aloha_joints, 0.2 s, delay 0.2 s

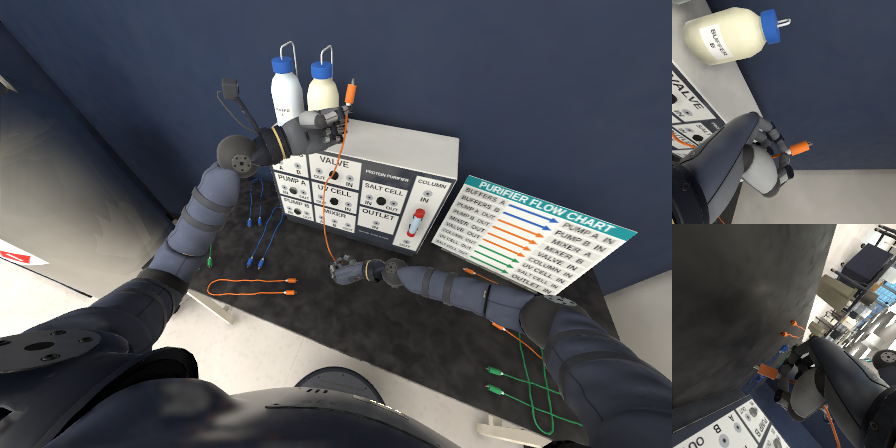R joints 48 24 -95 81 -55 13 1, 489 90 99, 70 65 -28, -70 58 -42, 0, tips 18 37 106, 20 51 108, 7 45 63, -10 43 56, -22 42 51. L joints 32 32 -19 119 71 -38 106, 539 63 574, 5 -93 37, -93 9 34, 0, tips 18 -37 106, 19 -53 108, 6 -45 65, -10 -43 57, -22 -41 52. Torso joints 878. Base. Head 11 52. Camera 125 15 763, 61 12 -78, 19 -98 0
[0.562, 0.560, -0.328, 2.082, 1.248, -0.661, 1.854, 0.00, 0.018, -0.037, 0.106, 0.019, -0.053, 0.108, 0.006, -0.045, 0.065, -0.010, -0.043, 0.057, -0.022, -0.041, 0.052, 0.844, 0.411, -1.649, 1.407, -0.964, 0.224, 0.019, 0.00, 0.018, 0.037, 0.106, 0.020, 0.051, 0.108, 0.007, 0.045, 0.063, -0.010, 0.043, 0.056, -0.022, 0.042, 0.051, 0.878, 0.000, 0.000, 0.000, 0.191, 0.900]

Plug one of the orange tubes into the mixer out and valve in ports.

[0.485, 0.596, -0.309, 2.129, 1.190, -0.688, 1.920, 0.00, 0.018, -0.042, 0.104, 0.020, -0.048, 0.106, 0.007, -0.045, 0.065, -0.010, -0.043, 0.057, -0.021, -0.042, 0.051, 0.865, 0.403, -1.595, 1.363, -1.116, 0.431, -0.333, 0.00, 0.019, 0.045, 0.102, 0.021, 0.045, 0.104, 0.007, 0.045, 0.064, -0.010, 0.042, 0.056, -0.022, 0.042, 0.051, 0.878, 0.000, 0.000, 0.000, 0.191, 0.900]
